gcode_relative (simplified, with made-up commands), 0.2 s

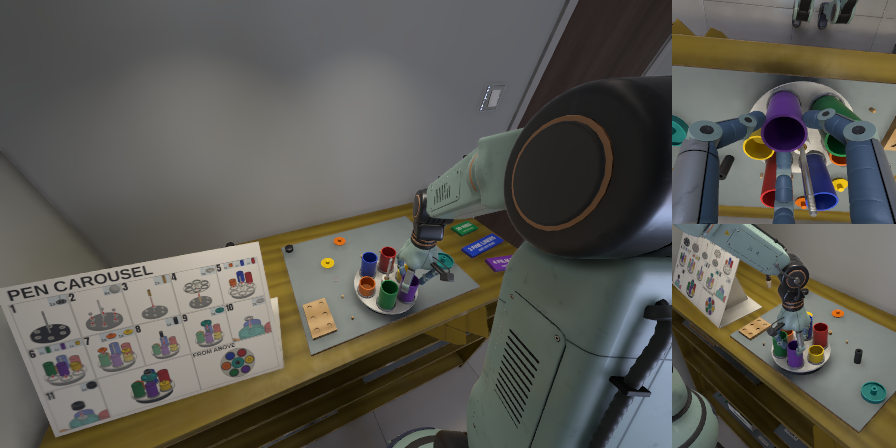R 340 -170 126, 0 -1 -100, 45 89 -1, 44, tips 0 -30 146, 27 15 146, -25 14 146. Base. Camera 51 177 649, 72 -30 -62, -38 -93 0

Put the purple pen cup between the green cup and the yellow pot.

G91 G1 X0.0 Y0.0 Z0.0 A0.0 B0.0 C0.0 S48.8
M100 (thumb) 0.0 -6.2 -0.1
M100 (index) 7.2 3.6 1.1
M100 (middle) -6.5 3.6 1.2
